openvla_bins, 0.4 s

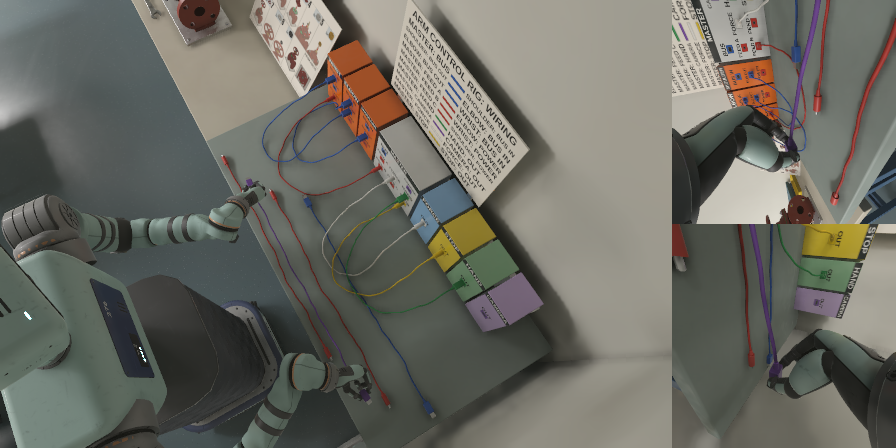R 69 413 1082, 43 80 41, 83 -53 18, 6, tips 13 25 104, 14 50 105, 5 38 53. L -242 -107 1256, -32 -45 83, -91 40 -13, 4, tips 13 -28 104, 14 -53 105, 5 -37 53. Base. Camera 2058, 1 -32 -95

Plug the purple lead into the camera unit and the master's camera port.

126 112 95 127 114 92 0 128 128 128 128 128 128 128 128 128 130 121 92 128 140 164 0 128 128 128 128 128 128 128 128 128 128 128 128
